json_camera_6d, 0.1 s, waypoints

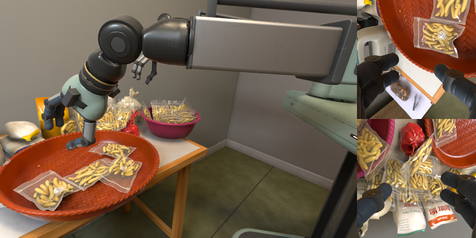R -153 -173 792, -41 91 9, -41 -10 -91, 58, tips 0 -38 146, 12 37 147, -12 37 147. L -243 30 394, -65 62 44, 65 75 -10, 42, tips 0 30 145, 12 -29 146, -12 -29 147. Camera 374, 9 -94 -33
{"right": {"position": [-0.153, -0.173, 0.792], "rotation": [0.812, 0.412, -0.415, -0.412, -0.099, -0.906], "gripper": 0.058, "thumb": [0.000, -0.038, 0.146], "index": [0.012, 0.037, 0.147], "middle": [-0.012, 0.037, 0.147]}, "left": {"position": [-0.243, 0.030, 0.394], "rotation": [0.390, -0.220, 0.894, 0.654, 0.750, -0.101], "gripper": 0.042, "thumb": [0.000, 0.030, 0.145], "index": [0.012, -0.029, 0.146], "middle": [-0.012, -0.029, 0.147]}}

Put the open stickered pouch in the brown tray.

{"right": {"position": [-0.189, -0.100, 0.801], "rotation": [0.755, 0.447, -0.480, -0.445, -0.188, -0.876], "gripper": 0.058, "thumb": [0.000, -0.038, 0.146], "index": [0.012, 0.037, 0.147], "middle": [-0.012, 0.037, 0.147]}, "left": {"position": [-0.242, 0.021, 0.390], "rotation": [0.398, -0.218, 0.891, 0.653, 0.750, -0.108], "gripper": 0.042, "thumb": [0.000, 0.031, 0.145], "index": [0.012, -0.029, 0.146], "middle": [-0.012, -0.028, 0.147]}}
